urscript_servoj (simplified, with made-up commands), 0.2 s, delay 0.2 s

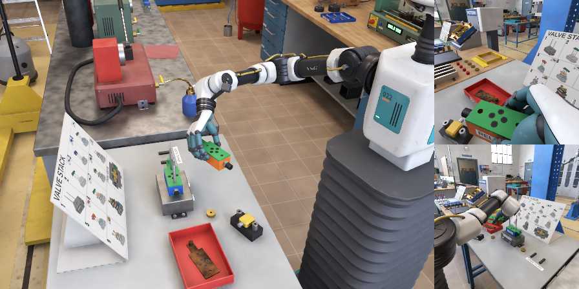R joints 3 66 108 105 -57 2, 438 -313 1008, -12 61 -78, 95 30 9, 39, tips 16 19 124, 22 74 125, 4 72 125, -12 71 121, -28 68 109. Torso joints 382. Base. Camera 906 539 1725, -41 -71 -58, -88 48 2
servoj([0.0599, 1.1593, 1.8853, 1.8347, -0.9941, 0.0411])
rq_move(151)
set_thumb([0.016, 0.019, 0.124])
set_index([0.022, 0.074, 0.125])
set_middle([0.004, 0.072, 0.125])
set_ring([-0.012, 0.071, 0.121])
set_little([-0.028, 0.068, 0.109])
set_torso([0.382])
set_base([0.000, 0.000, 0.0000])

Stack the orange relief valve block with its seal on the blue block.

servoj([0.2833, 1.0904, 1.8271, 1.6554, -1.1096, 0.2804])
rq_move(190)
set_thumb([0.020, 0.072, 0.098])
set_index([0.020, 0.042, 0.114])
set_middle([0.005, 0.054, 0.119])
set_ring([-0.012, 0.066, 0.120])
set_little([-0.026, 0.065, 0.108])
set_base([0.000, 0.000, -0.0004])
